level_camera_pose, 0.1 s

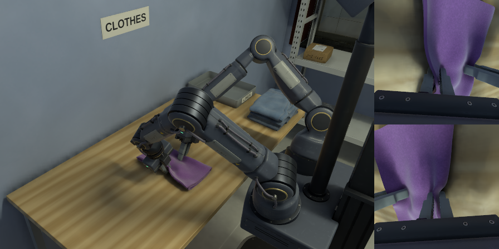R 6 822 1022, -26 90 -34, 57 43 70, 11. L -52 821 951, 28 90 34, 56 -44 70, 11. Base. Camera 842, 2 55 84, 100 -3 0
R502706505474590466557543570011 L487705488528590534556456570011 B500500500

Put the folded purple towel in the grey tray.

R502703505473590465556544570010 L487703488528589535556455570010
